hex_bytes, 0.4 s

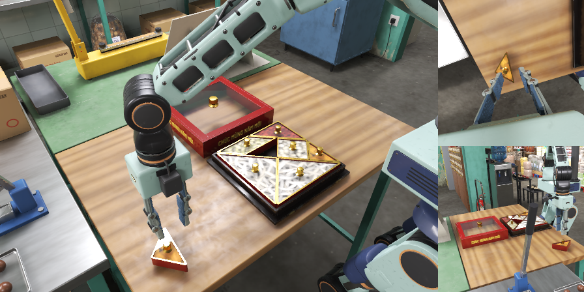R -107 551 425, 1 100 1, 84 -2 55, 44. Camera 656, -1 64 77, 100 2 0

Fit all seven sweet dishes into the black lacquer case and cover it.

7F67348DD8147FE823AE9
